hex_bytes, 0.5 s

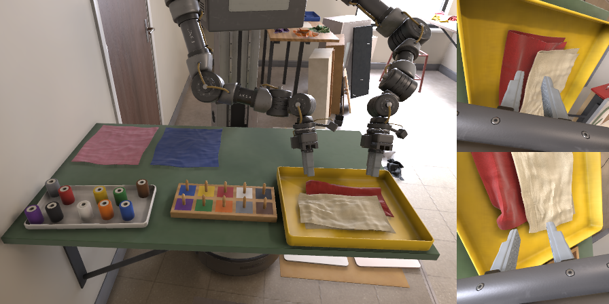R 261 579 763, 12 85 -51, -4 -50 -86, 39. L 462 580 764, -11 86 -50, -4 -51 -86, 27. Base. Camera 664, 1 55 83, 100 -1 0

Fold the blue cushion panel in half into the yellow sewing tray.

83A86F62F8CA86D81C8B07E38746298B77C57E28BC800800800
